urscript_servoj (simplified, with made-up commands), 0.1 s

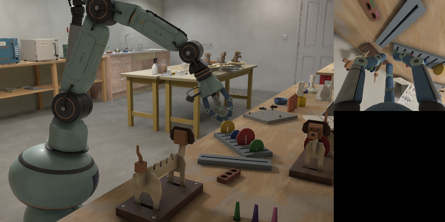R joints 22 5 105 9 31 -105, 501 -194 172, 45 -16 -88, 22 97 -7, 20, tips 0 -18 147, 16 9 147, -16 9 147. Torso joints 159. Base. Camera 140 -1240 452, 14 96 -23, 99 -15 0
servoj([0.3859, 0.0881, 1.8326, 0.1518, 0.5477, -1.8312])
rq_move(219)
set_thumb([0.000, -0.018, 0.147])
set_index([0.016, 0.009, 0.147])
set_middle([-0.016, 0.009, 0.147])
set_torso([0.159])
set_base([0.000, 0.000, 0.0000])

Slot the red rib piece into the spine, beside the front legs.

servoj([0.3103, 0.1451, 1.7844, 0.1592, 0.5154, -1.8633])
set_middle([-0.016, 0.009, 0.146])
